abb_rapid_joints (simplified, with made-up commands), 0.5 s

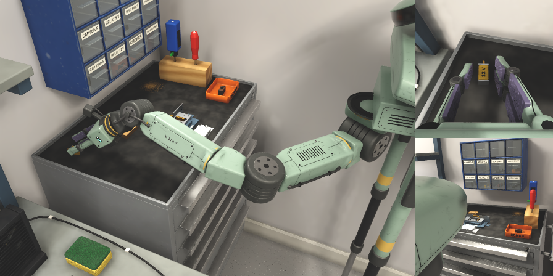R joints -57 92 78 71 115 52 -29, 1001 258 31, 81 12 -58, 15 -99 0, 38. Torso joints 619. Base. Camera 347 948 734, 27 -74 -61, -94 -34 0
MoveAbsJ [-56.7,92.2,78.0,70.9,115.4,51.8,-28.6], v10, fine, tool0;
g_MoveTo 38.0;
Set_torso [619.0];
Set_base [0.0,0.0,0.0];

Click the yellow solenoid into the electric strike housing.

g_MoveTo 0.0;
Set_base [0.0,0.1,0.0];
